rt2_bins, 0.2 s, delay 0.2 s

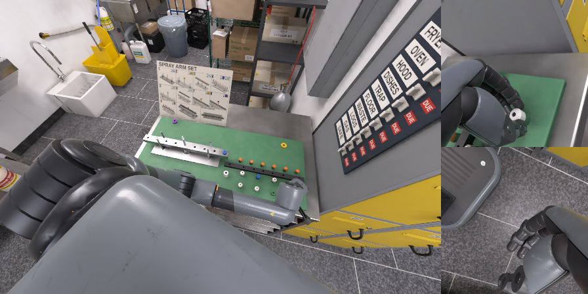R 14 -338 702, -78 0 -62, 62 1 -78, 32, tips 17 23 124, 26 71 125, 6 71 124, -15 71 121. L 437 -132 918, 0 1 -100, -92 39 0, 11, tips 16 -32 123, 25 -61 124, 6 -59 124, -13 -40 60. Base. Head 31 57. Camera 110 35 1619, 46 27 -84, 51 -86 0

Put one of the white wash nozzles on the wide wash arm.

0 128 128 128 128 128 128 172 128 128 128 128 128 128 128 128 128 128 128 128 126 139 135 128 128 131 255 128 129 129 128 128 128 128 128 128 128 128 128 128 128 128 128 128
